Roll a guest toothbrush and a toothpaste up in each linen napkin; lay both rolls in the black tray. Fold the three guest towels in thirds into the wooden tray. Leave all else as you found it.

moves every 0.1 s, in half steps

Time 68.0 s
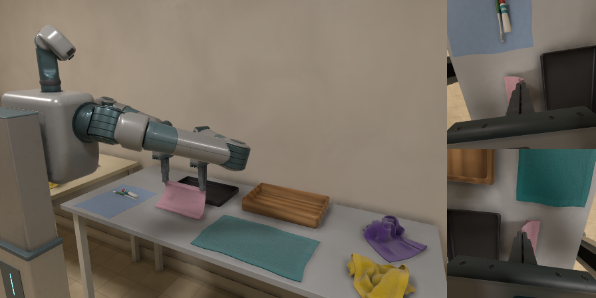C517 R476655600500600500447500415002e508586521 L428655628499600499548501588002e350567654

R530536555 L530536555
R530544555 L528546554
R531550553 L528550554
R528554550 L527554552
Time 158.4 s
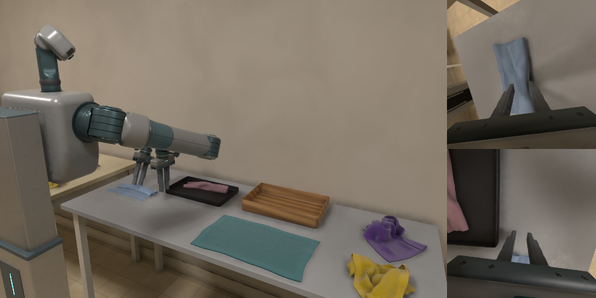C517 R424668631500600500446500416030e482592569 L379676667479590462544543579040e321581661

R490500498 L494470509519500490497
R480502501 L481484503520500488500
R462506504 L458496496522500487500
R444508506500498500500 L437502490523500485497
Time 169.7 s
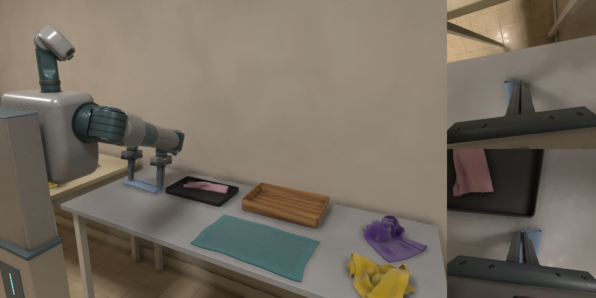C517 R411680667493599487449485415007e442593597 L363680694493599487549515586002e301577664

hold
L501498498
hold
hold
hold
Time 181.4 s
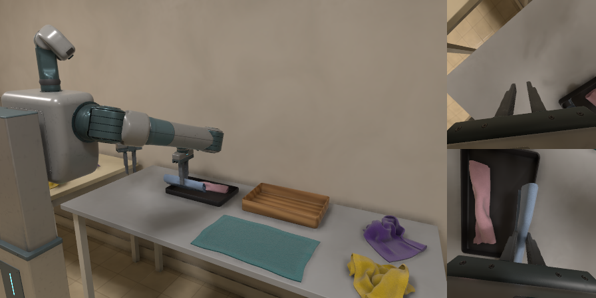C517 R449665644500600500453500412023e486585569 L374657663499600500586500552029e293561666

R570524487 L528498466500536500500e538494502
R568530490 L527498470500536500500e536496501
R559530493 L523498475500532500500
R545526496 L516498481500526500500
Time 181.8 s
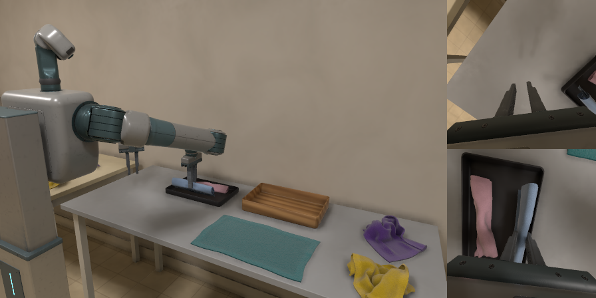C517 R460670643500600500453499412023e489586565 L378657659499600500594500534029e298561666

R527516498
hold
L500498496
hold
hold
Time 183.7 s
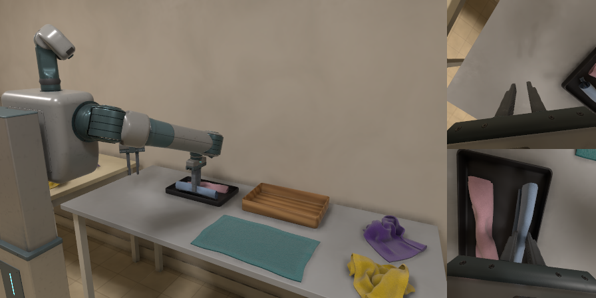C517 R464676646497600494453493412023e484589568 L379657658499600500595501530029e299561666

R509518516490500504500
R512518520490500504500
R511516521491500507500
R510512519491500505500
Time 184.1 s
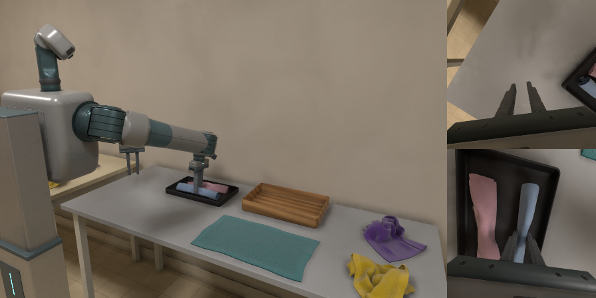C517 R465679649494599488454486412023e478590575 L379657658499600500595500530029e299561666

R506508513494500504500
R504502506
hold
hold
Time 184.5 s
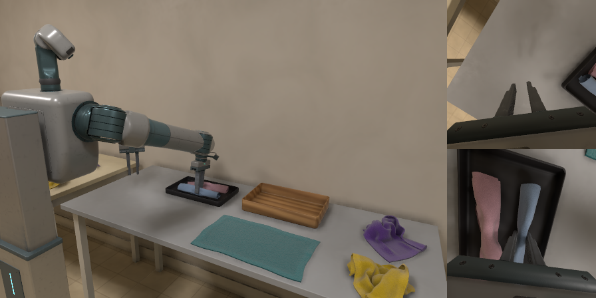C517 R466680651492599485454483413023e474590578 L379657658499600500595500530029e299561666

hold
hold
hold
R499498497500500500496
R499498497500500500509
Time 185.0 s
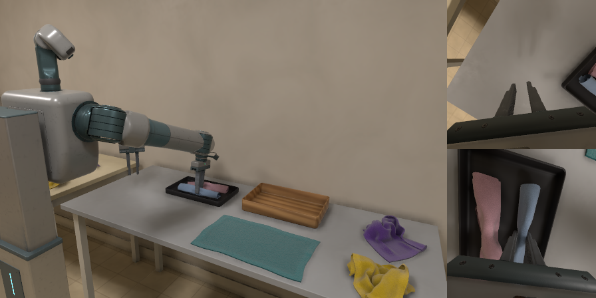C517 R466680651492599485454483413023e474590578 L379657658499600500595500530029e299561666

R499498497500500500521
R498496499
R500492500
R502478501503500499500
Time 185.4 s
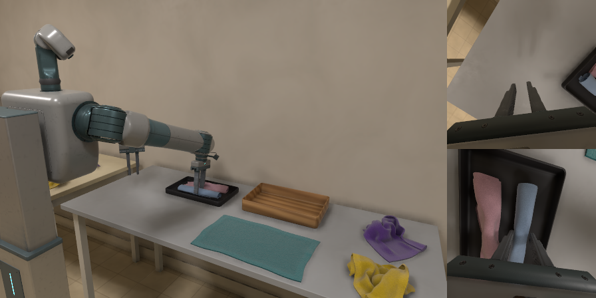C517 R466680651492599485454483413044e473590579 L379657658499600500595500530029e299561666

R503460503506500496500
R505440504509500495500
R505426504511500494500
R505420493511500494500
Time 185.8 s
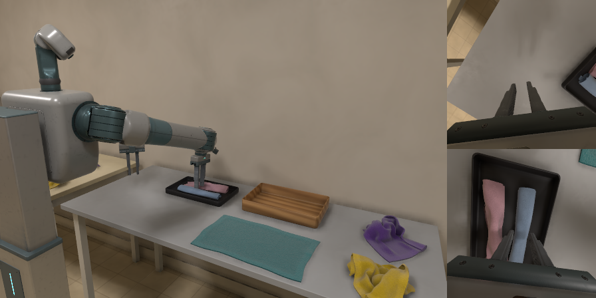C517 R467671652495599490453489412044e478586576 L379657658499600500595500530029e299561666

R507422477511500494500
R509422454510500496500
R511422435510500496500
R513424423510500496500
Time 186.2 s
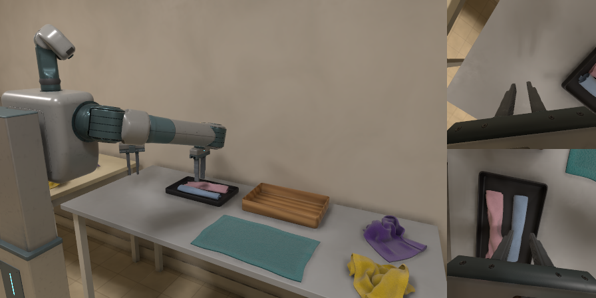C517 R469659646498600496453496412044e488580567 L379657658499600500595500530029e299561666

R513430419508500497500
R511446429505500498500
R507460445503500499500
R503476465
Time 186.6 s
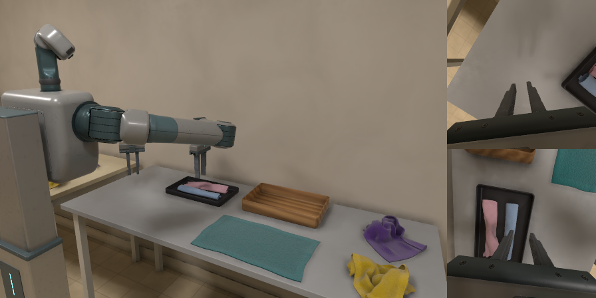C517 R471650635500600500453500412044e498575555 L379657657499600500595500530029e299561666

R500486483500500500500
R498494493
hold
hold
hold
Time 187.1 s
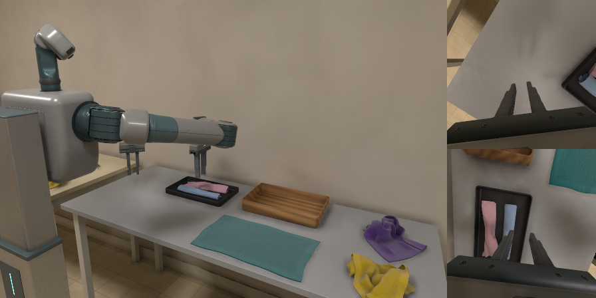C517 R471649634500600500453500412044e499575553 L379657658499600500595501530029e299561666

B500496500
B500490500
L501498498 B501482500
B501475500
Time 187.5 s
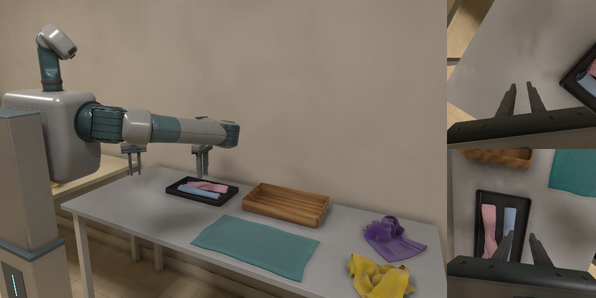C517 R475649632500600500453500412044e502575552 L383657656500600500595500530029e303561664

L504498495500500500500 B501468500
B501462500
B501456501
L501498498 B501450501
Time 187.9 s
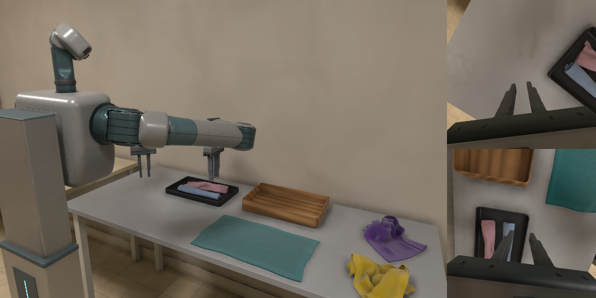C517 R490649624500600500453500412044e516575545 L398657648500600500595500530029e316561657

B502444500
B502440500
B502436501
B502433501
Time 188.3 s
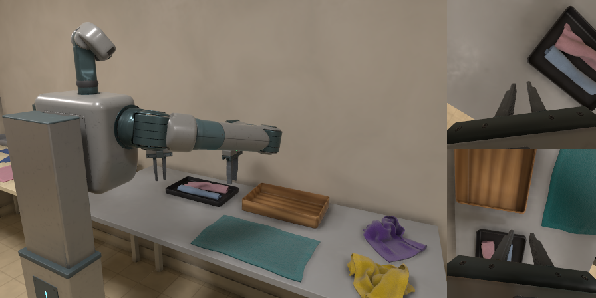C517 R514650613500600500453500412044e539575534 L422657636500600500595500530029e339561646

B502430500
B502428500
B502427500
B503426500
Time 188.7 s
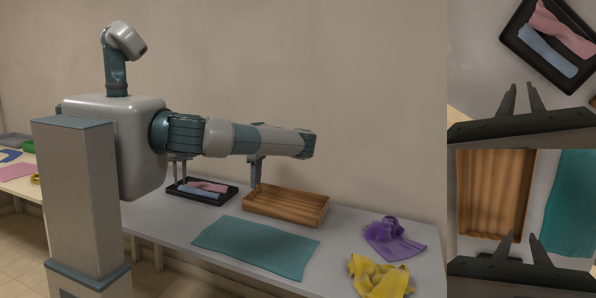C517 R542649599500600500453500411044e566575521 L449657623500600500595500530029e366561632

B503427500
B502428501
B502430501
B502432501
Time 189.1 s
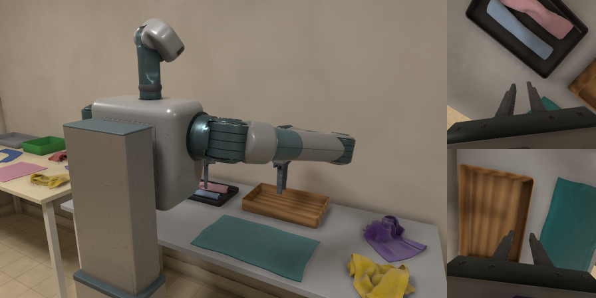C517 R569650586500600500454500411044e594575507 L477657609500600500595500530029e394561619

B502435500
B502439500
B502443500
B501448500
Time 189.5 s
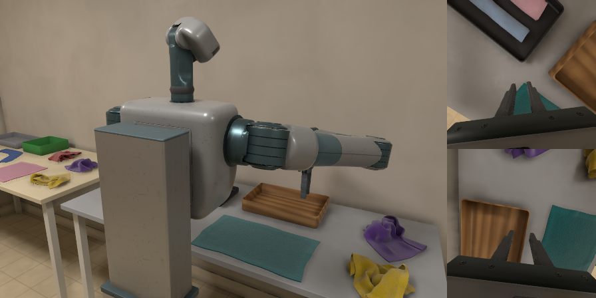C517 R592650575500600500454500411044e618575496 L500657598500600500595500530029e417561607

B501454500
B501461501
B501467501
B501474500
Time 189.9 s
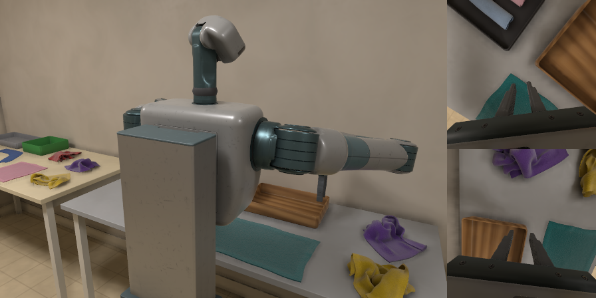C517 R606650567500600500454500411044e634575488 L514657591500600500595500530029e433561599

B501481500
B500488500
hold
hold
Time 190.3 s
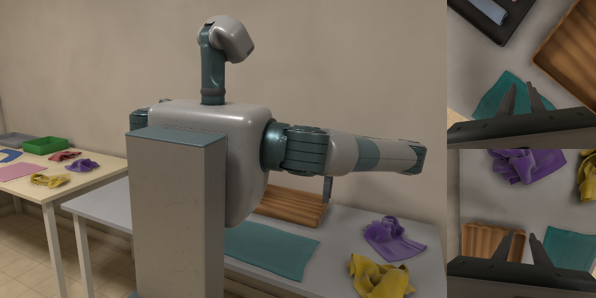C517 R610650565500600500454500411044e639575486 L518657589499600500595500530029e438561597

hold
hold
hold
hold
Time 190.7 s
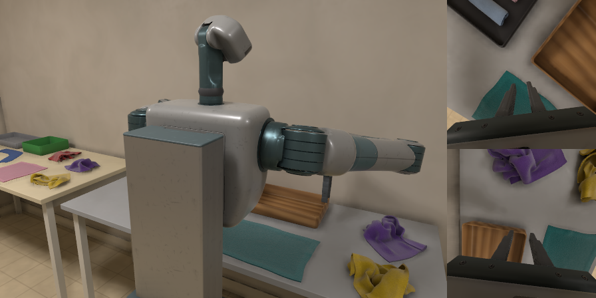C517 R610650566500600500454500411044e639575486 L518657589500600500595500531029e438561597

hold
hold
hold
R494498498500498500500
R490498494500496500500
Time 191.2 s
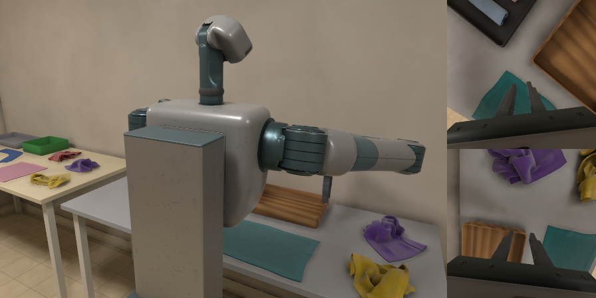C517 R610649566500600500454500411044e639575486 L518657589500600500595500530029e438561597

R480498490500494500500 L496500499500502500500
R471500486500490500500 L496500499500504500500
R460500482500486500500 L494500498500506500500
R451500478500482500500 L493500497501508498503
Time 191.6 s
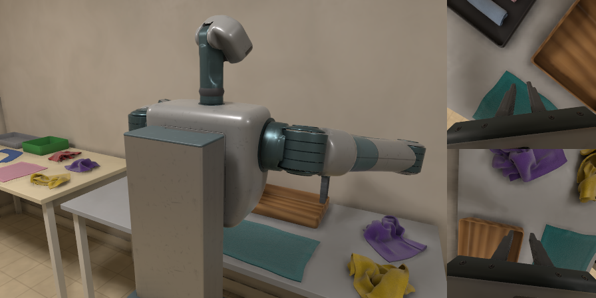C517 R606650564500600500458500409044e639575485 L517657589500600500596500529029e438561597

R439500474500478500500 L492502499501508498500
R431500473501476498497 L490502498501510498500
R422502469499472497500 L490504498498510499500
R414502466498470499500 L490504498498512499500
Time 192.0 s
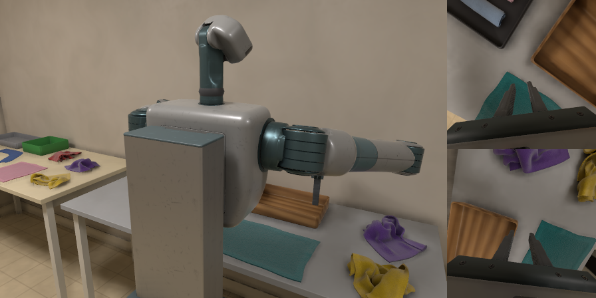C517 R596650560501600500470500404041e638576486 L516658589501600500597499524032e436561597

R407502463498468499500 L490504498498512499500
R403502462498466499500 L490504498501514498500
R398504460498464499500 L488504497501516498500
R393504460498462499500 L486506497501516498500
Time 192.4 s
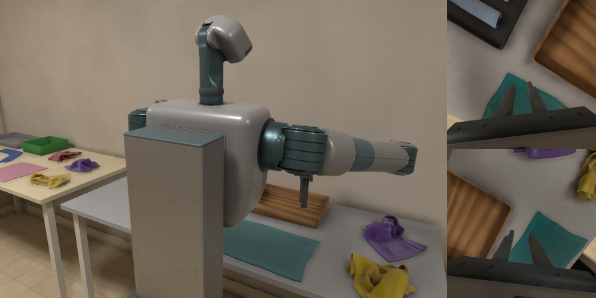C517 R581651554502600500489500401041e635577490 L515659589501600499599499517032e434562596

R390504458498460499500 L486506499500516500500
R388504458498460499500 L486506499498516499500
R386506457498460499500 L487506499499516497500
R383506458497460501497 L488506497499518497503
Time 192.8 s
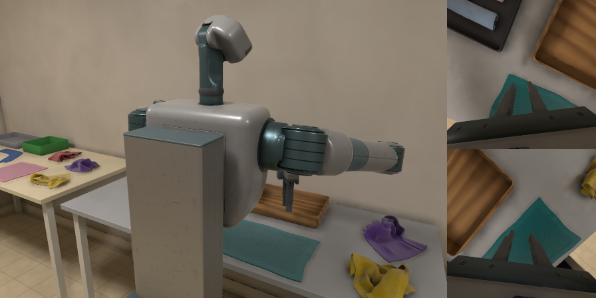C517 R563652548503600499511499401041e629580498 L512660589502600499600498508032e432562596

R381506459497458501500 L486508497501518498500
R382506462497458501500 L486508497501518498500
R384506463498458499500 L486508497501518498500
R385508463498460499500 L488508497501518498500
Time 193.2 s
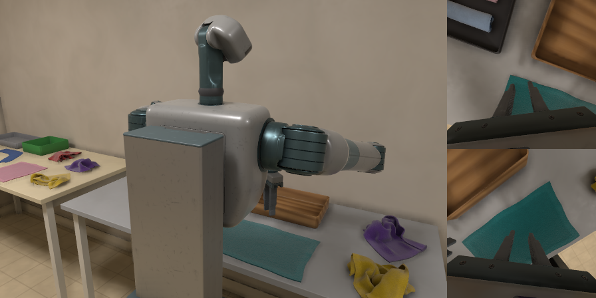C517 R544653542503600499533498406038e619583508 L510662589503600499600497497035e429563596

R387508466498462499500 L488508497499518497500
R390508467498462499500 L489508496499518497500
R393508471498464499500 L489508496499516497500
R398508475498466499500 L489508496501516498500
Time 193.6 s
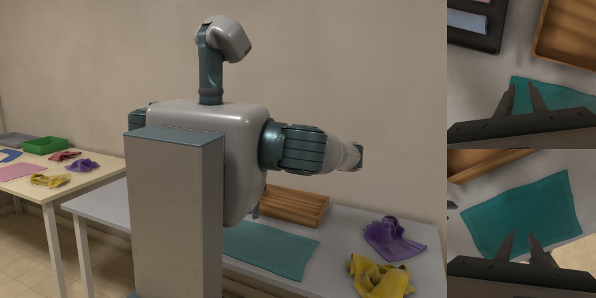C517 R526655537504600498553496415038e606585518 L509663589504600498599496487035e427564596

R405508480497468501500 L488508497501516498500
R410510484497470501500 L489510496501516498500
R411514486497470501500 L491512496501516498500
R411520491498472499500 L491514494501518498500
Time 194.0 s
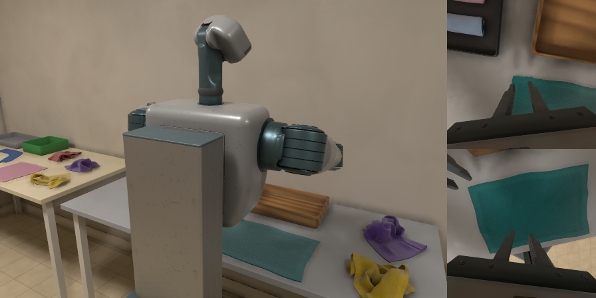C517 R511656534505600498567495426038e592588526 L507665588505600498598494479035e425565595

R408528494498470499500 L490516494501520498500
R405536497498470499500 L488520493501520498500
R400542497498470499500 L488522493501520498500
R401548500498472499500 L488524493499520497500
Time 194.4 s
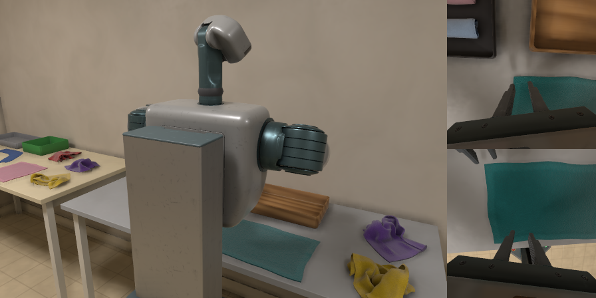C517 R496662534506600497578493438038e576591531 L505669588506600497595493468035e423566595

R404550503498472499500 L490524494499522497500
R409550503498474499500 L490524494501520498500e496508499
R419546503498476499500 L491522494501518498500
R431540501498480499500 L491520494501516498500
